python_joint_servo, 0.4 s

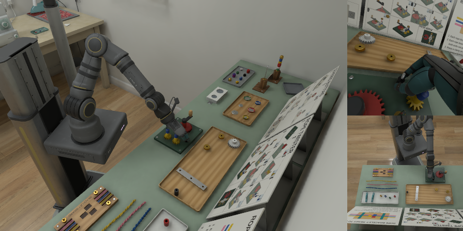R joints -76 31 -69 127 37 4 42, 507 49 36, 33 28 -90, 65 -76 0, 7, tips 15 25 105, 13 51 106, 6 38 52. Torso joints 428. Base. Camera 629 -724 826, -17 74 -65, 97 23 0
arm.servo_j([-1.320, 0.533, -1.204, 2.225, 0.639, 0.071, 0.729])
arm.gripper.move(0.007)
arm.move_thumb(0.015, 0.025, 0.105)
arm.move_index(0.013, 0.051, 0.106)
arm.move_middle(0.006, 0.038, 0.052)
torso.move(0.428)
base.move(0.000, 0.000, 0.000)

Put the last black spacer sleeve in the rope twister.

arm.gripper.move(0.014)
arm.move_thumb(0.013, 0.021, 0.105)
arm.move_index(0.013, 0.058, 0.106)
arm.move_middle(0.006, 0.037, 0.057)
